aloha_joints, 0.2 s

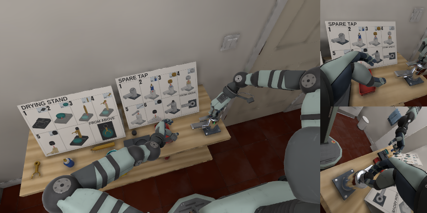R joints 127 18 6 89 -29 -49 -94, 492 -160 149, 2 1 -100, -26 97 1, 17, tips 14 24 104, 20 54 105, 5 54 105, -8 36 47. L joints 109 57 52 133 9 33 -15, 461 73 174, 10 -75 -65, -99 -14 1, 50, tips 13 -8 105, 20 -71 105, 5 -71 105, -8 -34 55. Torso joints 777. Base. Camera 109 217 909, 55 -13 -83, -28 -96 -3
[1.895, 0.994, 0.908, 2.327, 0.164, 0.571, -0.259, 0.62, 0.013, -0.008, 0.105, 0.020, -0.071, 0.105, 0.005, -0.071, 0.105, -0.008, -0.034, 0.055, 2.218, 0.318, 0.103, 1.548, -0.513, -0.863, -1.639, 0.22, 0.014, 0.024, 0.104, 0.020, 0.054, 0.105, 0.005, 0.054, 0.105, -0.008, 0.036, 0.047, 0.777, 0.000, 0.000, 0.000]

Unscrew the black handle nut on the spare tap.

[1.894, 0.995, 0.908, 2.328, 0.163, 0.571, -0.261, 0.62, 0.013, -0.008, 0.105, 0.019, -0.071, 0.105, 0.005, -0.071, 0.105, -0.008, -0.033, 0.056, 2.105, 0.227, 0.118, 1.322, -0.637, -1.183, -1.831, 0.03, 0.014, 0.038, 0.100, 0.019, 0.047, 0.104, 0.005, 0.049, 0.103, -0.008, 0.036, 0.047, 0.777, 0.000, 0.000, 0.000]
